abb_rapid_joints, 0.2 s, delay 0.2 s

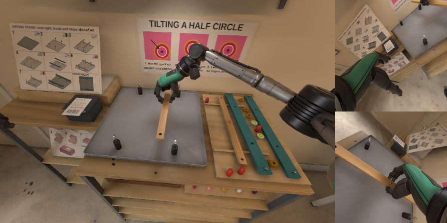R joints 76 44 -66 80 98 -69 -40, 567 -147 127, 0 0 -100, 34 94 0, 19, tips 16 31 123, 24 65 125, 6 65 125, -10 42 56, -22 42 51. L joints 57 105 -44 130 98 -54 9, 398 323 218, 0 -1 -100, -93 37 0, 96, tips 15 12 123, 21 -106 124, 4 -106 125, -13 -107 122, -28 -104 102. Torso joints 280. Base. Head -15 38. Camera 122 -22 490, 70 -21 -68, -26 -97 2
T_ROB_R: MoveAbsJ [75.9,43.6,-66.1,80.4,97.8,-68.7,-40.3], vmax, fine, tool0;
T_ROB_R: g_MoveTo 18.7;
T_ROB_R: Set_thumb [15.8,31.5,123.3];
T_ROB_R: Set_index [23.6,65.3,124.7];
T_ROB_R: Set_middle [5.9,65.0,124.7];
T_ROB_R: Set_ring [-10.2,42.5,55.8];
T_ROB_R: Set_little [-22.2,41.6,50.7];
T_ROB_L: MoveAbsJ [57.0,104.7,-44.0,129.6,97.8,-54.3,8.8], vmax, fine, tool0;
T_ROB_L: g_MoveTo 96.0;
T_ROB_L: Set_thumb [15.0,12.0,123.1];
T_ROB_L: Set_index [21.1,-105.7,124.2];
T_ROB_L: Set_middle [4.0,-106.2,125.3];
T_ROB_L: Set_ring [-12.5,-106.9,121.5];
T_ROB_L: Set_little [-28.1,-104.4,102.2];
Set_torso [279.9];
Set_base [0.0,0.0,0.0];
Set_head [-15.1,38.0];

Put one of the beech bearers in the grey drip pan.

T_ROB_R: MoveAbsJ [79.5,26.4,-67.9,65.7,92.9,-67.2,-38.0], vmax, fine, tool0;
T_ROB_R: g_MoveTo 4.1;
T_ROB_R: Set_thumb [19.7,65.3,107.9];
T_ROB_R: Set_index [21.4,47.8,118.6];
T_ROB_R: Set_middle [5.2,46.6,116.4];
T_ROB_R: Set_ring [-10.3,42.7,55.7];
T_ROB_R: Set_little [-21.7,41.6,51.0];
T_ROB_L: MoveAbsJ [56.9,104.7,-44.1,129.5,97.8,-54.2,8.8], vmax, fine, tool0;
Set_head [-15.2,37.9];
